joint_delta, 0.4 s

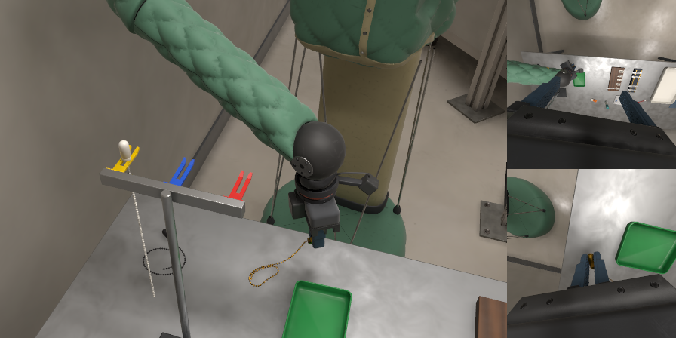R joints 102 11 -116 99 -77 62 -46, 691 154 72, -5 7 -100, 79 61 0, 10. L joints -20 133 48 114 134 -89 50, 586 262 548, 0 0 -100, 0 100 0, 110. Torso joints 689. Camera 1313 340 834, -65 -33 -68, -45 89 1

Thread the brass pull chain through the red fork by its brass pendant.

R515525519512525475648490
